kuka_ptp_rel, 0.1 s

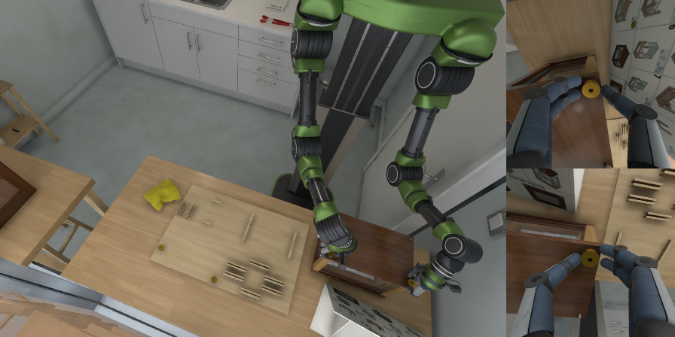R joints -25 36 68 38 -94 107, 605 96 1068, 1 -1 -100, 25 -97 2, 27, tips 0 -23 145, 12 21 146, -12 22 146. L joints 22 20 95 23 -82 146, 601 389 1069, -1 0 -100, 96 -27 -1, 28, tips 0 23 145, 12 -22 146, -12 -22 146. Torso joints 786. Base. Camera 983 -137 2038, -53 -14 -83, -34 94 6

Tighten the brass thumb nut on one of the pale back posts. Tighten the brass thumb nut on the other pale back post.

R: PTP_REL {A1 -0.01, A2 0.24, A3 -0.38, A4 -0.14, A5 -0.88, A6 -1.38}
R: GRIP(18.4)
R: SET_thumb({thumb_x 0.0, thumb_y 1.3, thumb_z 0.0})
L: PTP_REL {A1 -0.07, A2 -0.16, A3 0.19, A4 -0.82, A5 0.50, A6 1.50}
L: GRIP(20.4)
